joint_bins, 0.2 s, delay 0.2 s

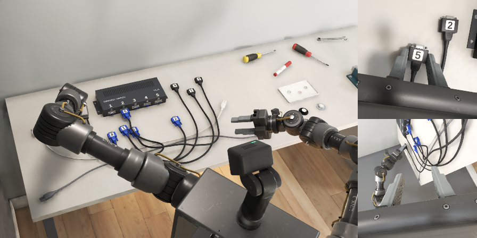R joints 112 -4 -127 83 21 29 -161, 473 226 187, -30 86 -41, 12 -40 -91, 50. L joints 44 120 -75 99 -40 1 -49, 222 805 35, 27 33 -91, 77 -63 0, 33. Torso joints 642. Camera -589 -78 1404, 59 30 -75, 54 -83 9

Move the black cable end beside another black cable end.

128 128 128 128 128 128 128 115 120 118 138 105 124 139 117 58 128
